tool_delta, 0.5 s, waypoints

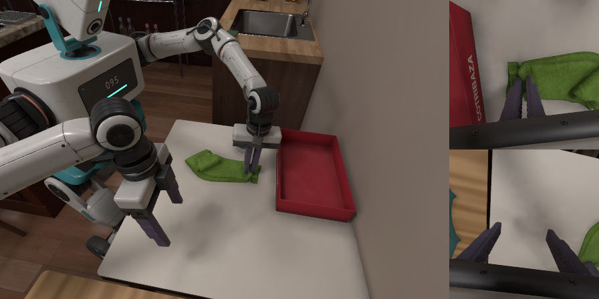R -100 468 259, 17 98 -2, 12 0 99, 90. L 101 573 497, -3 100 0, -100 -3 3, 8. Base. Camera 595, 3 70 71, 100 -4 0

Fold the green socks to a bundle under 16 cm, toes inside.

R500500500 L500551435510501515499 B500500500
